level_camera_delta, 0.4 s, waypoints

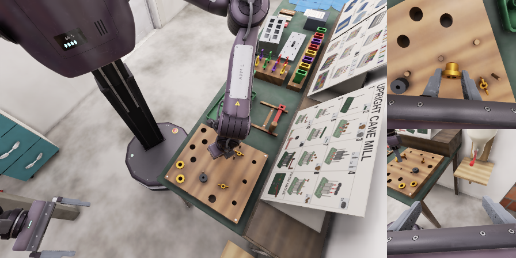R -372 554 26, 82 57 -4, -5 0 -100, 110. L 48 713 302, -8 99 15, 88 0 48, 34. Base. Camera 766, -8 86 51, 100 9 0

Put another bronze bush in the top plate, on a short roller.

R500500500500500500500 L497497491470500484490 B500500500
